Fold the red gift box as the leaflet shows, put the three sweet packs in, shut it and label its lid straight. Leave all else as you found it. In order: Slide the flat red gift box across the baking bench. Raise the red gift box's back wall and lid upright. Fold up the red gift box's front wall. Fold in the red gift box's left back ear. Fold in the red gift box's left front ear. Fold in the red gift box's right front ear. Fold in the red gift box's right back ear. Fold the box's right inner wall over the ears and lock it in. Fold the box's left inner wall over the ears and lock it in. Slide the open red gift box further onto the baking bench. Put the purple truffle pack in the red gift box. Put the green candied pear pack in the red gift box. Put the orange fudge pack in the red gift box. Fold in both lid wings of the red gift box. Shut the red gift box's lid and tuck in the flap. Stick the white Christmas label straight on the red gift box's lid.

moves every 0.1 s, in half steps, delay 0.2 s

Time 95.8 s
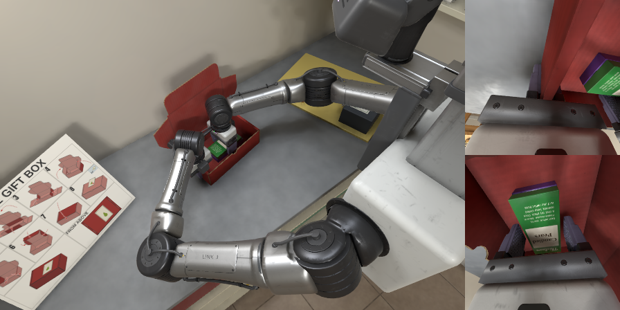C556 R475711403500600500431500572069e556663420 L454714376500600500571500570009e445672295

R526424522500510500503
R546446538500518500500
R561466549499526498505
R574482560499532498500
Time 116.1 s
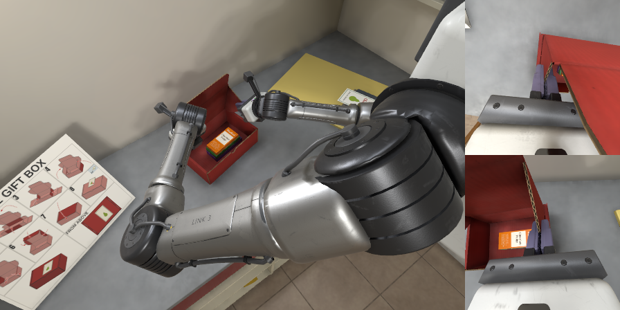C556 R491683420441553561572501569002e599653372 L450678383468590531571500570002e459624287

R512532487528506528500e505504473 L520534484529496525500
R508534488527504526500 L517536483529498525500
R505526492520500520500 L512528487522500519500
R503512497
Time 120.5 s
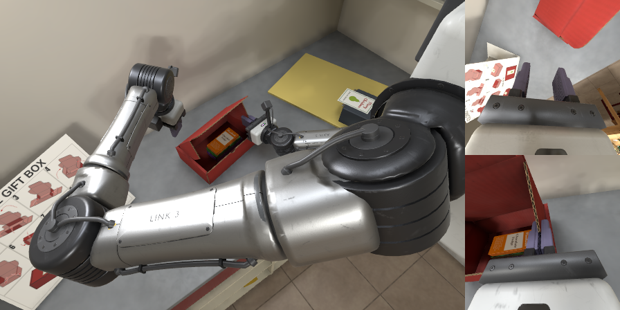C556 R494692417434518573574503567002e600654369 L447643371490598516590516459042e442593283

L567544564485530495500
L570550566485528495503
L555552556490522495500
L531556537495514498500
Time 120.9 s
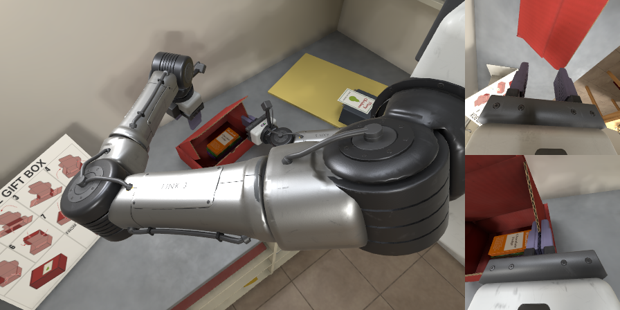C556 R494692417433518573574503567002e600654369 L461651385497600504576505435050e447599305

L516558513501506502500
L517558494506502504500
L517562487509500507500
L508570493513500512491
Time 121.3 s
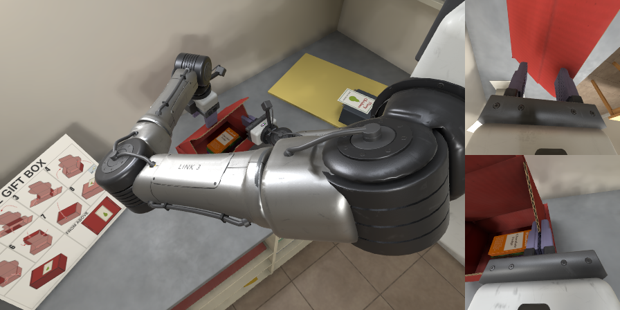C556 R494692417433518573574503567002e600654369 L467661391499600501570501429050e451603312

L494564507517500517500
L482552515520500520479
L479536519524500525500e505514492
L482524515527498526460e501512487
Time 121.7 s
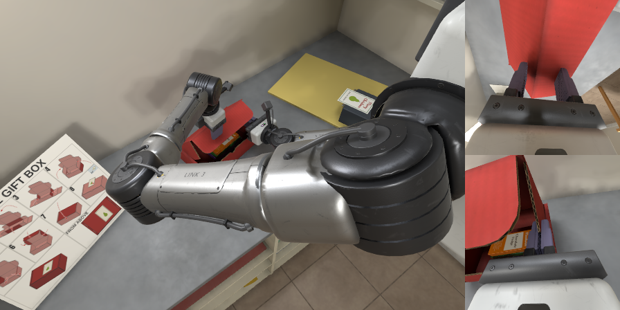C556 R495692417434517573574503567002e600654369 L468675391490599510569514429046e453610309

L488522509527498526490
L491518505527500526490
L494516502524500525491
L494514502524500525495
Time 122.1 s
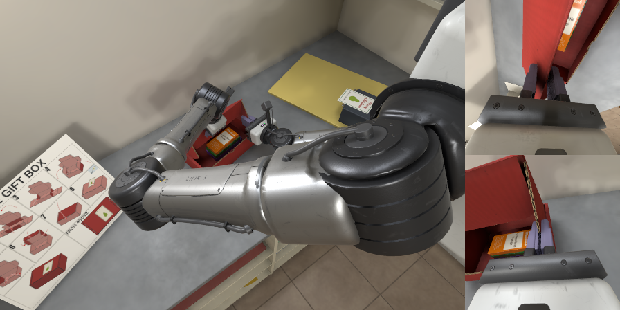C556 R494692417434517573574503567002e600654369 L465676394473592527565538434017e453611307

L494514502519500516495
L496514500509500507500
hold
hold
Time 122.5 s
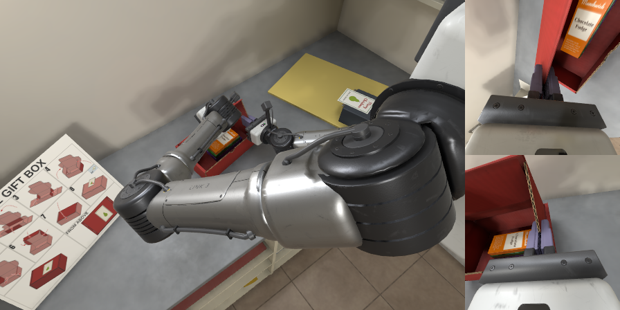C556 R494692417434517573574503567002e599654369 L463676396458580543555560442006e455615303

L497514499
hold
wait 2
Re504496522
Re505494547
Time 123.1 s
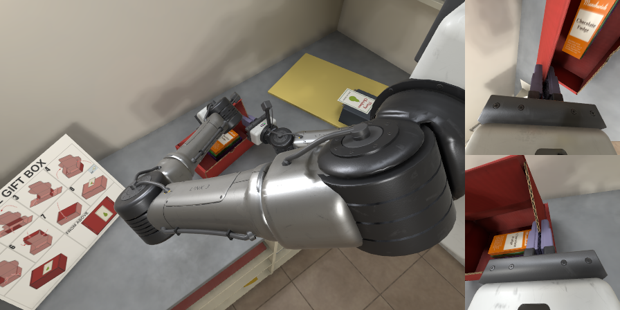C556 R494692417434518573574503567002e600654369 L463676396457579544555561443006e455615303

Re504490561
Re500488562
Re497484561
Re493482560
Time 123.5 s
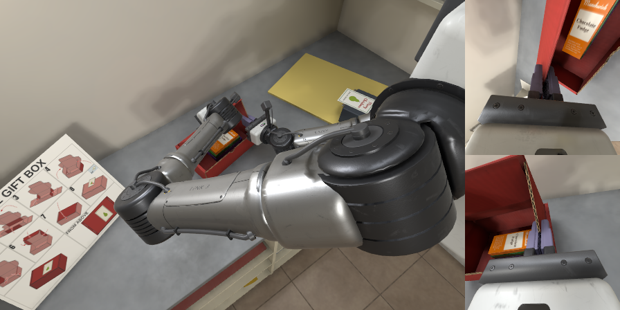C556 R494692417434518573575503566002e600653376 L463676396457579544555561443006e455615303

Re488480560
Re485478557
Re482474554
Re478472549
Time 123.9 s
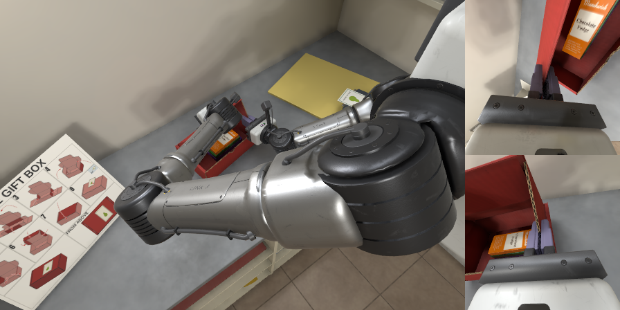C556 R494692417434518573575503566002e599649388 L463676396457579544555561443006e455615303

Re475470546
Re472468545
Re469466542
Re465466537
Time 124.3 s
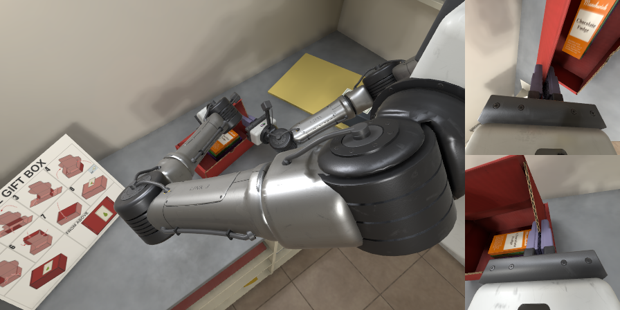C556 R494692417434518573575503567002e593642401 L463676396457579544555561443006e455615303

Re468470529
hold
hold
hold
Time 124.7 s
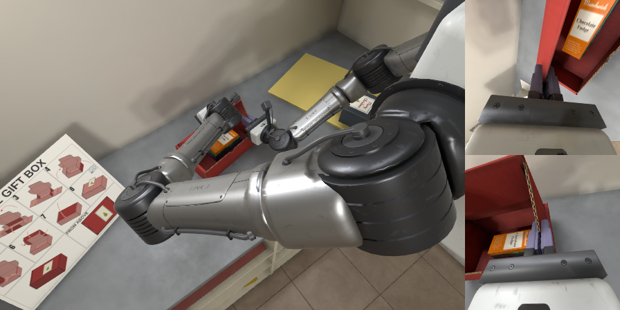C556 R494693417434518573574503567002e588637406 L463676396457579544555561443006e455615303

L502500499500500500500
hold
hold
hold
R500498500501500502500 L500500500
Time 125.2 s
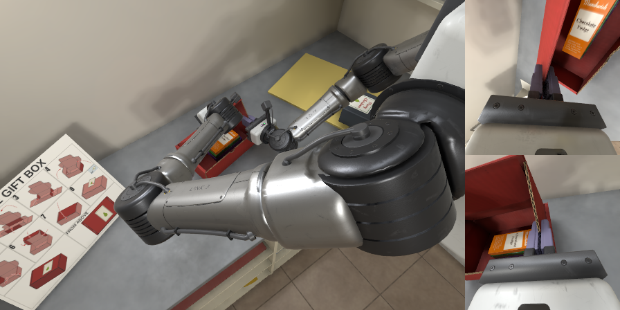C556 R494692417434518573574503567002e587636407 L463676396457579544554562443006e455615303

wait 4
R500500500501500502516 L500500500500500500518
hold
hold
hold
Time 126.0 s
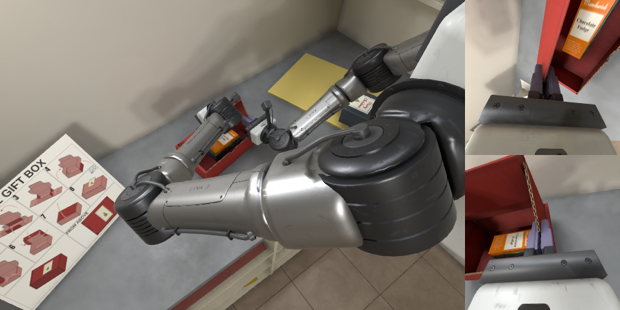C556 R494692417434518573575504566003e587636407 L463676396457579544555561443006e455615303

hold
hold
hold
L498500501500500500497
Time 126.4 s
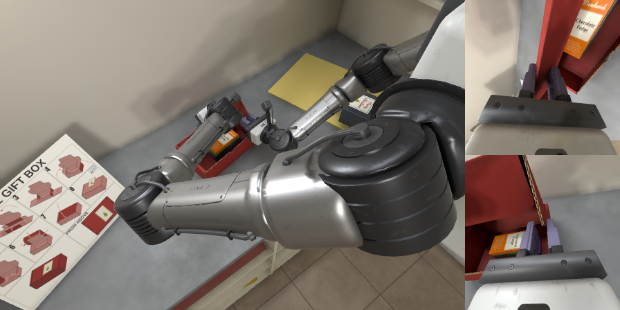C556 R494692417434518573575504567018e587636406 L464676396457579544555561443025e455615303

hold
hold
hold
hold
R514494492502498499500 L498508501496498495500
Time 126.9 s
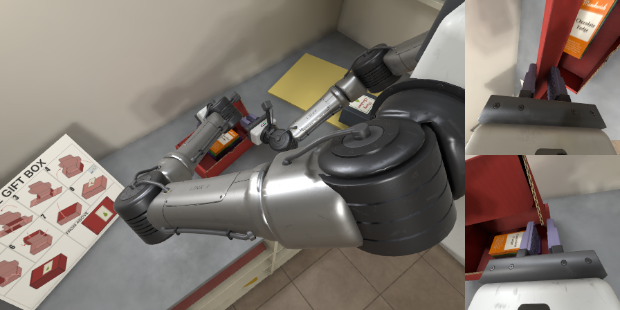C556 R494692417434517573575504567018e587636406 L464676396458579544555561443023e455615303

R546486474 L494520502484498485500
R572482477 L494526502476498477513
R582482501499502496500e568494543 L501522497477500474500
R575486527496510491500e559486544 L509522490482500481524
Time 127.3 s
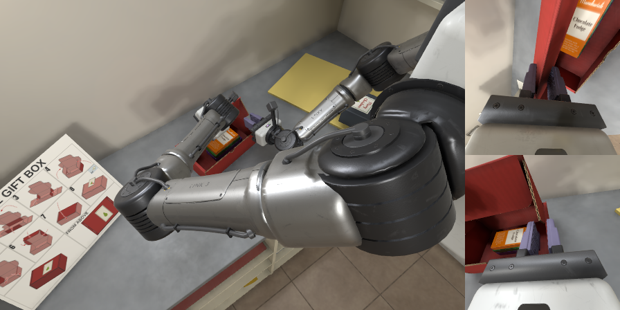C556 R500690413433517572574503567018e591637408 L463678396463585538559553439022e455614304

R562492534492518484500e544490531 L514524486489500489500
R550500530490524478500e530494517 L519532482497500499515
R545502528488528475500e519496510 L520538480507500508500
R544502526488530475503 L519542482515500516500
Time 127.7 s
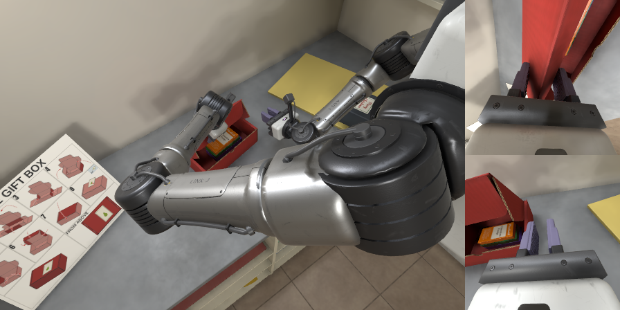C556 R515688418441526577579499561018e603635416 L465682394472592529564540434049e455614307

R546500525486530475500 L516548485520500520500
R546500525486528475500 L515544488520500518500
R543500524489528476500 L513536489512500510500
R543500524491530476503e501498504 L511524489499500498510
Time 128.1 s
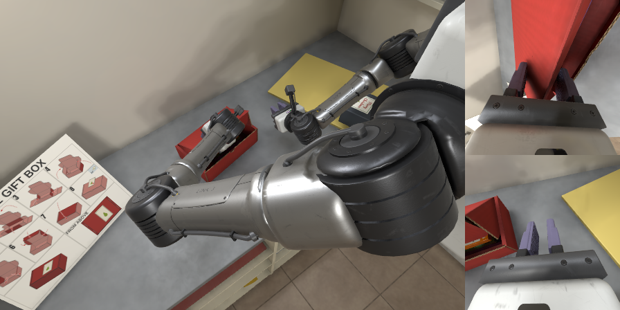C556 R524688423464542583589489544018e607635417 L468690391462584539558554440051e458619303

R545500524489532476500e500496504 L513512489486500486500
R546498525489532476500 L514506486476500477519
R545500524489530476500 L514508486472500472500
R545500522489530476500 L514516486473500474519
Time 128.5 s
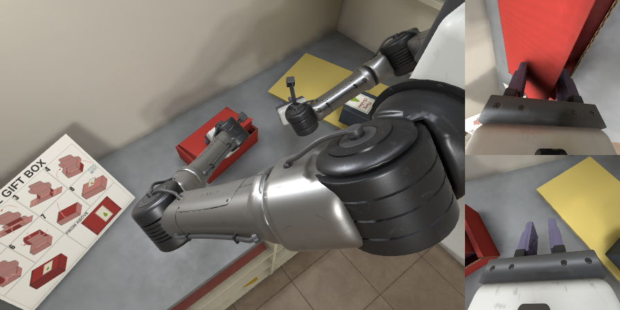C556 R533688428490553584594476526022e608634418 L470694389464586536560551438051e460622301

R545498522490532478500 L511524489476500477500
R544498520490532478503 L508530493483500483500
R546498519488532479500 L507536495490500491500
R546498519488532479500 L503530497
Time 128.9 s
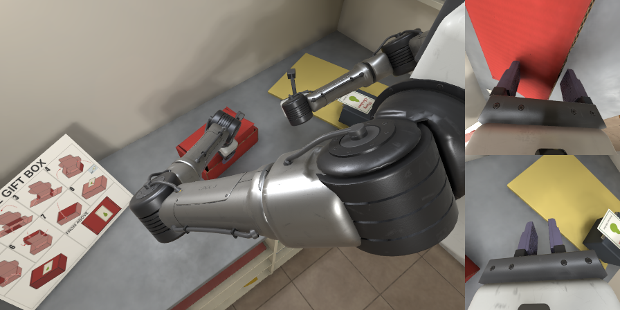C556 R544688433521559578592461505022e609635418 L472698386481596519567527431073e459620306

R544498520488532481500e493490511 L502516499499500498500
R541498517488532481500e474456544 L502506499
R539494519488532481500e460430564
R543492522488534481500e464430558
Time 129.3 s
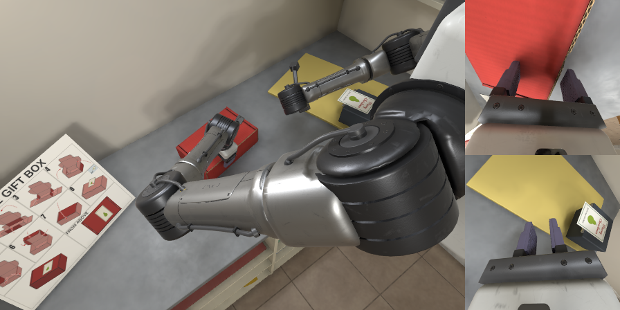C556 R552688436543561567586449492025e609634419 L473702386483597518568525431073e461622306

R546496519487534483500e476448539
R545498517487534483500e485460529
R543496518485534484503e491468522
R541496517486534486500e496476517
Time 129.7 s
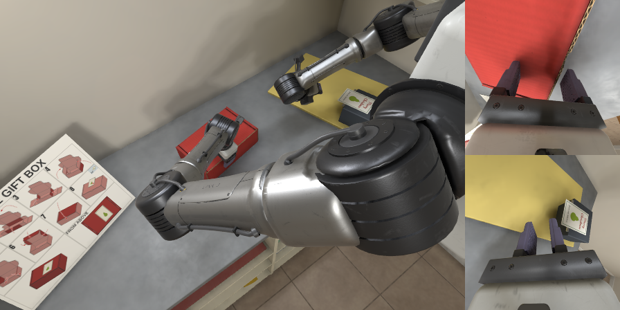C556 R560687440564559549575438477025e602622429 L473702386483597518568525431073e461622306

R542496516486536486500e499480513
R540496515484536487500e501482513
R541496517485534489500e505484513
R541494517483534489500e506486511
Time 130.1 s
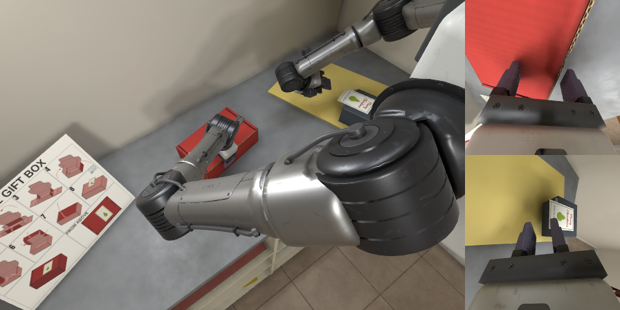C556 R570686444581555522559426467028e601616434 L473702386483597518568525431073e461622306

R541496517483534489500e507488508
R533496513486530492500e505490507
R518498508492518497500
hold
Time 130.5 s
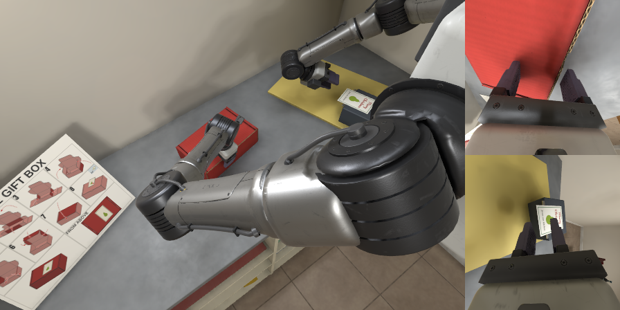C556 R577685447586550498546419463028e602613435 L473702386483597518568525431073e461622306

hold
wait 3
R502502499
hold
hold
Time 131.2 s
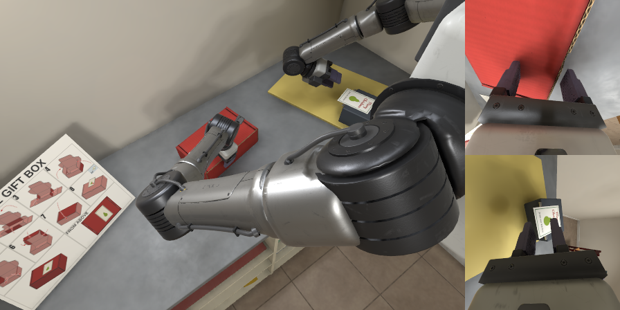C556 R579685448587550493544418463028e603613436 L473702386483597518568525431073e461622306

hold
hold
Re488484509
Re480470514
Re475466514
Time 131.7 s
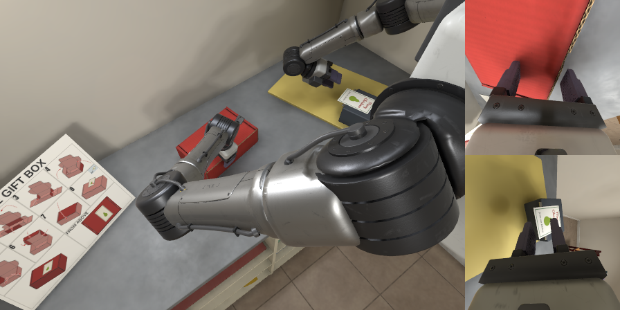C556 R579685448587550493544418463028e603613436 L473702386483597518568525431073e461622306

Re474468510
Re471468509
Re471468507
Re470470505
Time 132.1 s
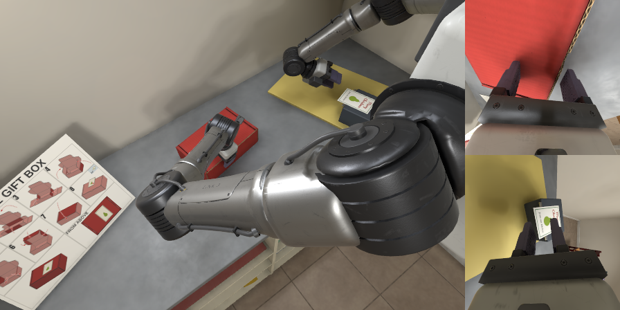C556 R579685448587550493544418463028e598607438 L473702386483597518568525431073e461622306

Re475476503
hold
hold
hold
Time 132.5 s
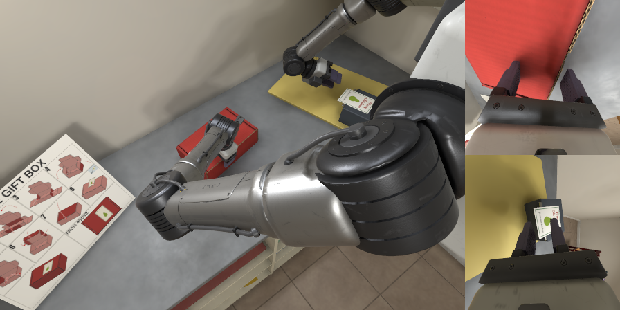C556 R579685448587550493544418463028e592601440 L473702386483597518568525431073e461622306

R517530483500498500500
R533558468498494501497
R543562460
R534538470
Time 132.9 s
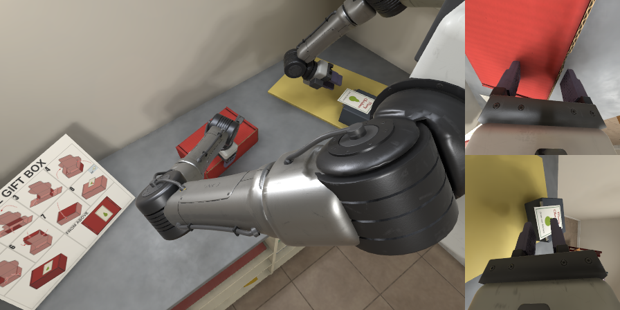C556 R581689446587550494544418463028e592602439 L473702386483597518568525431073e461622306

R522512485
R512494491500500500474e505488509
R505486496
R503488497
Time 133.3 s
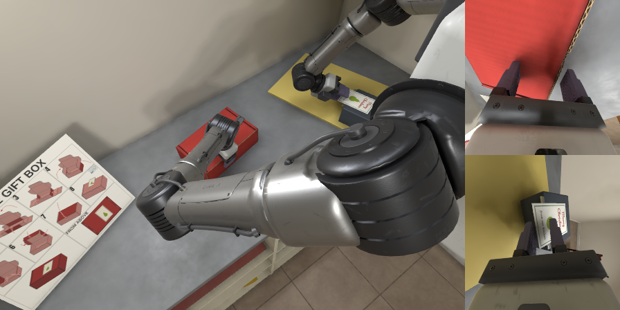C556 R587695440587550495545418464017e596606438 L473702386483597518568525431073e461622306

R502490499
R500492500
hold
R499496503
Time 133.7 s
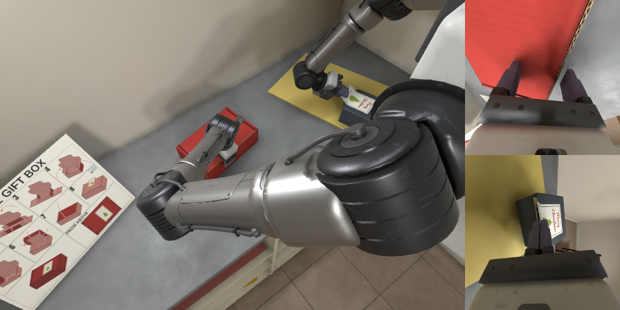C556 R588693440587549495545418465000e596604439 L473702386483597518568525431073e461622306

R495482504
R490466508
R485458512
R485460510
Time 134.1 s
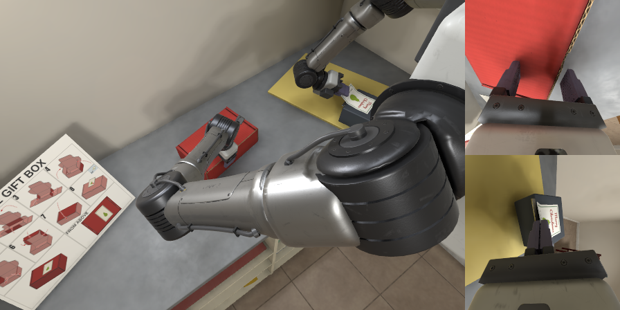C556 R587690440587549495545418464000e597603440 L473702386483597518568525431073e461622306

R482458513
R477454519
R472448523
R471450524
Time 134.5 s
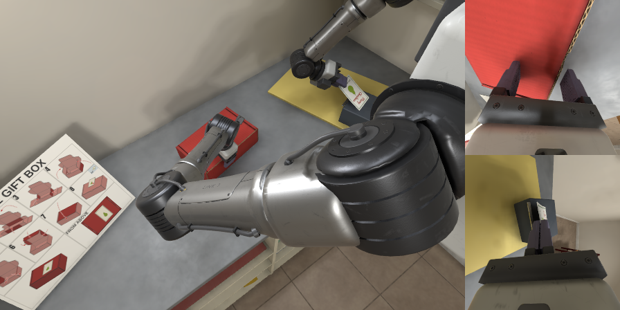C556 R583680443587550495545418464000e597596443 L473702386483597518568525431073e461622306

R479466517
hold
hold
hold
